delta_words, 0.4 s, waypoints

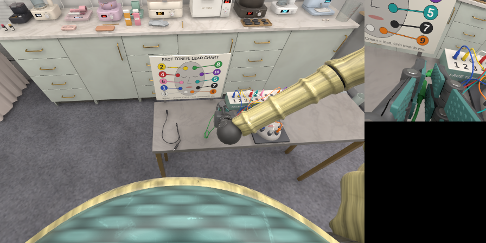R 183 625 536, 7 49 87, 100 0 -8, 11. Base. Camera 809, 0 80 60, 100 0 0

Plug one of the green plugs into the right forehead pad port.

R left 13 up 138 away 48 tipnear 19 tipleft 2 close 5
